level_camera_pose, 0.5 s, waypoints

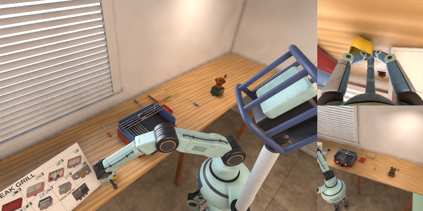R -256 1064 611, -10 91 40, -97 0 -23, 0, tips 0 -8 145, 5 4 145, -5 5 144. Base. Camera 1103, 3 64 77, 100 -4 0
R436766403490591540403500477000t500500500i500500500m500500500 B500500500

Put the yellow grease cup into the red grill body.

R459737397475591533421500438041t500530478i467480464m533479466
